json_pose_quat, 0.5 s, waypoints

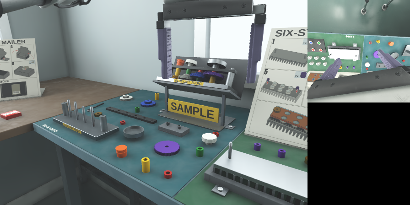R 468 -348 211, 0 0 -100, 0 100 0, 110. Base. Camera 148 -415 269, 86 41 -30, 42 -91 -4
{"arm": {"position": [0.468, -0.348, 0.211], "rotation": [0.000, 0.000, 1.000, 0.000], "gripper": 0.110}, "base": [0.000, 0.000, 0.000]}

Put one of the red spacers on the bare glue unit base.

{"arm": {"position": [0.468, -0.349, 0.211]}, "base": [0.026, 0.042, -0.096]}
